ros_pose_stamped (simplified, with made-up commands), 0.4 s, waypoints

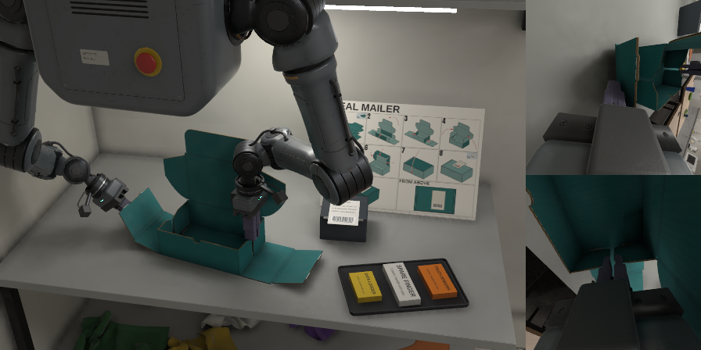R 279 -78 78, 0 0 -100, 99 -11 0, 9. L 313 254 44, 19 -68 -70, -31 -72 62, 0. Base. Camera -949 -537 994, 82 28 -50, 31 -95 -3
right_pose: {position: {x: 0.2792, y: -0.0777, z: 0.0777}, orientation: {x: 0.745, y: 0.667, z: 0.000, w: 0.001}}
right_gripper: {position: 0.0086}
left_pose: {position: {x: 0.3127, y: 0.2541, z: 0.0441}, orientation: {x: 0.916, y: -0.111, z: 0.145, w: 0.356}}
left_gripper: {position: 0.0000}
base: {forward: 0.0000, left: 0.0000, turn_left: 0.000}

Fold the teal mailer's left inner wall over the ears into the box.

right_pose: {position: {x: 0.2774, y: -0.0786, z: 0.0713}, orientation: {x: 0.746, y: 0.666, z: -0.003, w: 0.000}}
right_gripper: {position: 0.0100}
left_pose: {position: {x: 0.3095, y: 0.2325, z: 0.0669}, orientation: {x: 0.915, y: -0.110, z: 0.145, w: 0.359}}
left_gripper: {position: 0.0400}
base: {forward: 0.0001, left: 0.0000, turn_left: 0.000}
